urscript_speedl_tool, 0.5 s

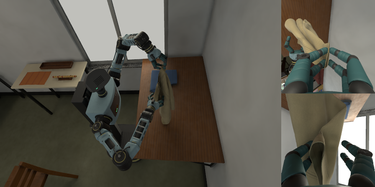R -6 1003 670, 35 34 87, -93 0 37, 66, tips 19 -41 131, 19 41 131, -19 41 131, -19 -41 131. L 49 736 725, 54 79 -29, 83 -56 1, 0, tips 18 9 129, 19 -7 128, -19 -10 130, -19 5 129. Base. Camera 1326, -11 81 58, 99 13 0

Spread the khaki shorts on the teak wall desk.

speedl(in_tool([0.000, 0.000, 0.000, 0.00, 0.00, 0.00]), a=5) # right
rq_move(105) # right
set_thumb([0.000, 0.000, 0.000]) # right
set_index([0.000, 0.000, 0.000]) # right
set_middle([0.000, 0.000, 0.000]) # right
set_ring([0.000, 0.000, 0.000]) # right
speedl(in_tool([0.000, 0.000, 0.000, 0.00, 0.00, 0.00]), a=5) # left
rq_move(255) # left
set_thumb([0.000, 0.000, 0.000]) # left
set_index([0.000, 0.000, 0.000]) # left
set_middle([0.000, 0.000, 0.000]) # left
set_ring([0.000, 0.000, 0.000]) # left
set_base([0.000, 0.000, 0.000])
